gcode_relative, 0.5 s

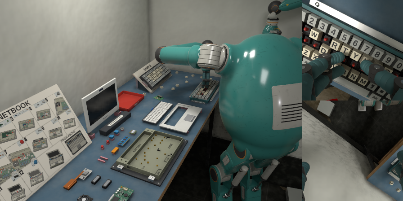R 290 -231 263, 0 0 -100, 0 100 0, 126, tips 0 -75 146, 12 74 147, -12 74 147. L 386 90 50, -15 6 -99, 94 -31 -16, 23, tips 0 20 145, 12 -20 147, -12 -19 147. Base. Camera -949 759 710, 86 -21 -46, -25 -97 -2

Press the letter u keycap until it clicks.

T2 G91 G1 X1.4 Y-0.1 Z-16.7 A0.0 B0.0 C0.0 S26.4
T2 M100 (thumb) 0.0 3.5 1.5
